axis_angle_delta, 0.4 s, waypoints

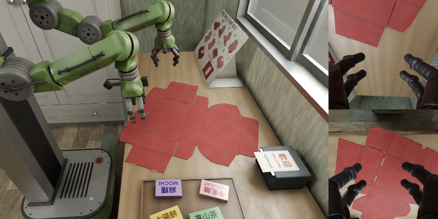R 445 -131 134, 11 6 -99, -1 100 6, 73, tips 18 -47 147, 18 43 147, -18 43 147, -18 -43 147. L 569 224 133, 7 20 -98, -99 9 -5, 71, tips 18 46 147, 18 -41 146, -18 -42 146, -18 41 146. Base. Camera 500 -739 646, 5 76 -65, 100 -6 0

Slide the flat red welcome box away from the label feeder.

right position: 5.5 -3.4 -1.0; rotation: 0.36 -0.93 0.01 2.4; gripper: 8.0; thumb: 0.0 -0.1 -0.1; index: 0.0 0.5 0.0; middle: 0.0 0.5 0.0; ring: 0.0 -0.5 0.0
left position: 7.3 -5.7 -1.1; rotation: 0.09 -0.10 -0.99 30.0; gripper: 8.0; thumb: 0.0 0.2 0.0; index: 0.0 -0.7 0.0; middle: 0.0 -0.7 0.0; ring: 0.0 0.7 0.0
